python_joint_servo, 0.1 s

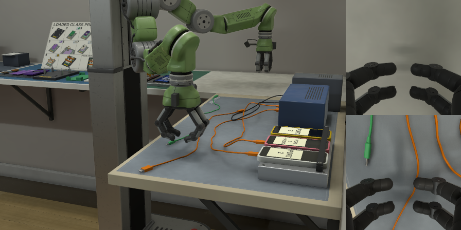R joints 48 1 8 101 125 141 77, 323 -467 887, 0 1 -100, 100 -1 0, 26, tips 19 -21 130, 18 21 131, -18 21 131, -18 -21 131. L joints 41 -27 71 56 136 125 6, 365 440 920, 0 0 -100, -1 100 0, 18, tips 18 16 130, 18 -17 130, -18 -17 130, -18 17 130. Torso joints 813. Base. Camera 714 -1482 1251, -37 89 -26, 93 38 -2
right.servo_j([0.845, 0.010, 0.146, 1.755, 2.187, 2.468, 1.349])
right.gripper.move(0.026)
right.move_thumb(0.019, -0.021, 0.130)
right.move_index(0.018, 0.021, 0.131)
right.move_middle(-0.018, 0.021, 0.131)
right.move_ring(-0.018, -0.021, 0.131)
left.servo_j([0.710, -0.469, 1.238, 0.978, 2.381, 2.177, 0.105])
left.gripper.move(0.018)
left.move_thumb(0.018, 0.016, 0.130)
left.move_index(0.018, -0.017, 0.130)
left.move_middle(-0.018, -0.017, 0.130)
left.move_ring(-0.018, 0.017, 0.130)
torso.move(0.813)
base.move(0.000, 0.000, 0.000)

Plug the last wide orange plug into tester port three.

right.servo_j([0.959, 0.129, 0.110, 1.638, 2.224, 2.405, 1.462])
left.gripper.move(0.017)
